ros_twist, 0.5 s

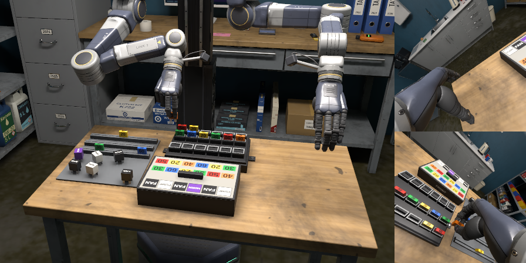R 359 18 1008, 3 -1 -100, 100 1 3, 4, tips 15 38 124, 23 57 125, 6 57 124, -10 43 56, -22 41 51. L 548 455 1071, 0 -1 -100, -100 -1 0, 96, tips 15 12 123, 21 -106 124, 4 -106 125, -13 -107 122, -28 -104 102. Base. Camera 1526 317 1566, -87 -16 -46, -19 98 0

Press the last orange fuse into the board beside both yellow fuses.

right_twist: {linear: {x: -0.036, y: 0.185, z: -0.032}, angular: {x: 0.00, y: -0.02, z: 0.00}}
right_gripper: {position: 0.000}
right_thumb: {thumb_x: 0.000, thumb_y: 0.000, thumb_z: 0.000}
right_index: {index_x: 0.000, index_y: 0.000, index_z: 0.000}
right_middle: {middle_x: 0.000, middle_y: 0.000, middle_z: 0.000}
right_ring: {ring_x: 0.000, ring_y: 0.000, ring_z: 0.000}
right_little: {little_x: 0.000, little_y: 0.000, little_z: 0.000}
left_twist: {linear: {x: 0.000, y: 0.001, z: 0.000}, angular: {x: 0.00, y: 0.00, z: 0.00}}
left_gripper: {position: 0.096}
left_thumb: {thumb_x: 0.000, thumb_y: 0.000, thumb_z: 0.000}
left_index: {index_x: 0.000, index_y: 0.000, index_z: 0.000}
left_middle: {middle_x: 0.000, middle_y: 0.000, middle_z: 0.000}
left_ring: {ring_x: 0.000, ring_y: 0.000, ring_z: 0.000}
left_little: {little_x: 0.000, little_y: 0.000, little_z: 0.000}
cmd_vel: {linear: {x: 0.000, y: 0.000}, angular: {z: 0.000}}
